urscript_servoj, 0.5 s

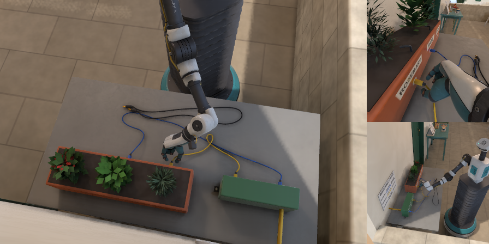R joints 37 8 37 -43 -77 147, 550 -464 858, 42 -35 -84, -63 -78 0, 15, tips 15 26 124, 15 68 125, 6 44 73, -10 40 66, -22 40 59. Torso joints 429. Base. Camera 856 -524 2075, -33 14 -93, 48 88 -4
servoj([0.6532, 0.1397, 0.6414, -0.7554, -1.3447, 2.5657])
rq_move(215)
set_thumb([0.015, 0.026, 0.124])
set_index([0.015, 0.068, 0.125])
set_middle([0.006, 0.044, 0.073])
set_ring([-0.010, 0.040, 0.066])
set_little([-0.022, 0.040, 0.059])
set_torso([0.429])
set_base([0.000, 0.000, 0.0000])

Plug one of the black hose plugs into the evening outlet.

servoj([0.4901, 0.1132, 1.0598, -0.7433, -1.5553, 2.4144])
set_middle([0.006, 0.044, 0.074])
set_little([-0.021, 0.039, 0.060])
